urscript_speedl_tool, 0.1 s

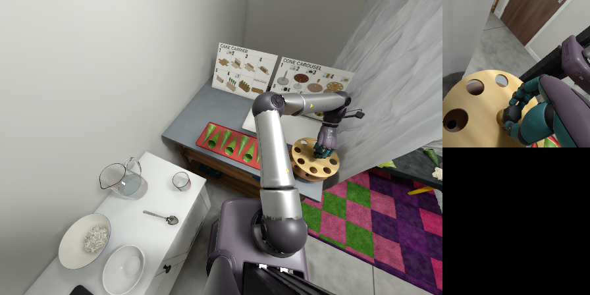R 472 611 357, 2 100 0, -13 0 -99, 24, tips 15 27 124, 24 66 125, 6 66 125, -10 41 57, -22 42 52. Base. Head 8 58. Camera 760, 0 85 53, 100 0 0

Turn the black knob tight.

speedl(in_tool([0.004, -0.001, 0.004, -0.02, 0.01, 0.18]), a=5)
rq_move(226)
set_thumb([-0.018, -0.061, 0.010])
set_index([0.008, 0.030, 0.010])
set_middle([0.005, 0.047, 0.008])
set_ring([0.000, 0.000, 0.000])
set_little([0.000, 0.000, 0.000])
set_base([0.000, 0.000, 0.00])
set_head([0.00, 0.00])
